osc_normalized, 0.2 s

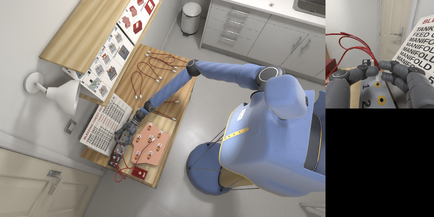R 820 239 929, 26 96 -14, 97 -26 -1, 1, tips 0 -14 157, 15 6 160, -15 13 161. Base. Camera 389 439 2438, 14 -35 -93, -93 -37 0

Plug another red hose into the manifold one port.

[-0.006, -0.021, -0.007, 0.000, 0.000, 0.000, 1.00, 0.000, 0.000, 0.000, 0.000, 0.000, 0.000, 0.000, 0.000, 0.000, 0.000, 0.000, 0.000]
